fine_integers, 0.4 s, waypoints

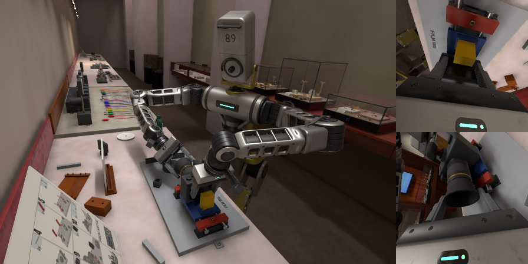R 396 12 922, 4 93 -36, 64 -30 -71, 72. L 467 158 932, -16 -34 -93, 91 -41 0, 64. Base. Camera 920 461 1354, -74 -56 -38, -62 78 7
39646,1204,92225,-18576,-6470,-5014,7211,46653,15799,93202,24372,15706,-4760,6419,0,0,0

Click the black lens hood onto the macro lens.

39833,1611,92225,-18577,-6463,-5029,6213,46310,15268,93202,24439,15611,-4782,6419,-2,-6,-1
